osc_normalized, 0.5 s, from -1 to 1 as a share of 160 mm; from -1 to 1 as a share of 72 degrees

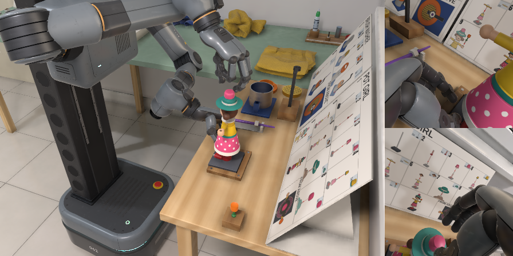R 567 -93 267, 0 0 -100, 97 -26 0, 34, tips 17 21 124, 26 72 125, 6 72 125, -13 40 67. L 546 -50 32, 61 -47 -64, -53 -84 11, 6, tips 17 -31 123, 25 -62 125, 6 -44 75, -13 -40 67. Base. Camera 836 -779 680, -39 70 -60, 88 46 -3

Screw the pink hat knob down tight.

[-0.003, 0.000, -0.169, 0.000, 0.000, 0.000, 0.54, 0.001, 0.043, 0.000, 0.000, -0.035, 0.000, 0.000, -0.043, 0.001, 0.000, 0.000, 0.000, -0.001, 0.034, 0.002, 0.000, 0.000, 0.000, 0.43, 0.001, -0.004, 0.006, 0.000, 0.000, 0.000, 0.000, 0.000, 0.000, 0.000, 0.000, 0.000, 0.000, 0.000, 0.000]
